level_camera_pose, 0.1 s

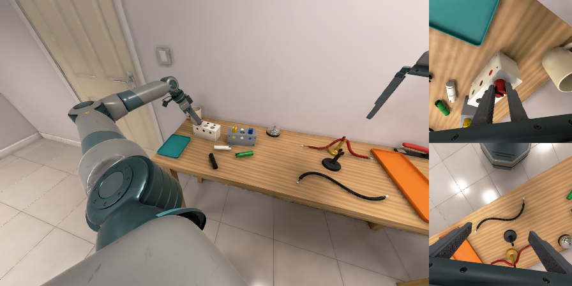R 516 216 327, 0 100 0, -57 0 82, 128. L -96 458 743, 48 87 15, -31 0 95, 24. Camera 560, 0 65 76, 100 0 0
R629554332500600500443500582128 L476615436548587515469500595024

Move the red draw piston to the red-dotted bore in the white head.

L476616436547587515469500595014
